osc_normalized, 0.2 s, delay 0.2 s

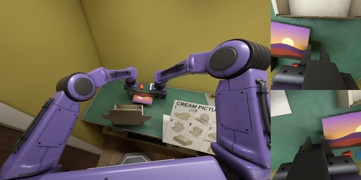R 514 -203 936, -7 1 -100, 28 96 -1, 30. L 570 -11 935, -6 2 -100, 28 96 1, 29. Base. Head -5 50. Camera 128 -8 1518, 64 -6 -77, -9 -100 0

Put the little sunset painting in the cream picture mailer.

[-0.121, 0.193, 0.012, 0.001, 0.000, 0.060, 0.35, -0.167, 0.208, 0.013, 0.000, -0.005, 0.069, 0.37, 0.000, 0.000, 0.000, 0.000, 0.000]
